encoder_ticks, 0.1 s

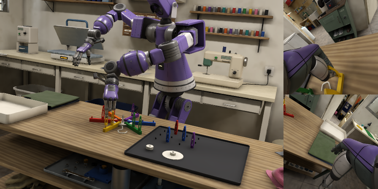R joints 20 116 -35 121 99 -17 3, 371 -389 222, 0 0 -100, 95 30 0, 96, tips 15 -12 123, 21 106 124, 4 106 125, -13 107 122. L joints 91 31 -103 74 45 -80 115, 585 251 86, 4 3 -100, -52 -85 -4, 0, tips 15 -36 124, 16 -57 125, 7 -44 64, -10 -37 59. Torso joints 507. Base. Camera 1321 1367 489, -63 -75 -22, -78 62 9
2277,3367,1654,3425,3170,1859,2080,96,15,-12,123,21,106,124,4,106,125,-13,107,122,3088,2403,873,2885,2561,1133,3358,0,15,-36,124,16,-57,125,7,-44,64,-10,-37,59,507,0,0,2048

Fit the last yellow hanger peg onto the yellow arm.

2277,3367,1654,3425,3170,1859,2079,96,15,-12,123,21,106,124,4,106,125,-13,107,122,3082,2398,873,2876,2558,1138,3358,0,19,-66,109,22,-27,109,7,-44,63,-10,-37,59,507,0,0,2048
